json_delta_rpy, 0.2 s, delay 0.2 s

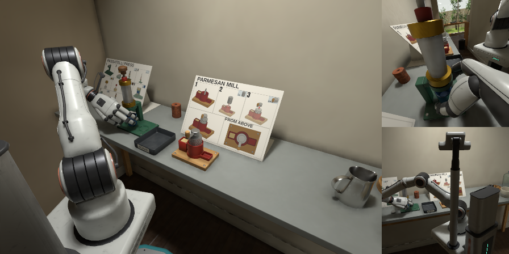R 613 192 880, 49 -45 -74, -67 -74 1, 73, tips 21 20 176, 34 113 178, 9 114 178, -14 57 94, -31 56 84. Base. Camera -266 -343 1388, 84 20 -51, 22 -98 -1

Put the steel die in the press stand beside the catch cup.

{"arm": {"position": {"x": -21.5, "y": 19.8, "z": 9.7}}}
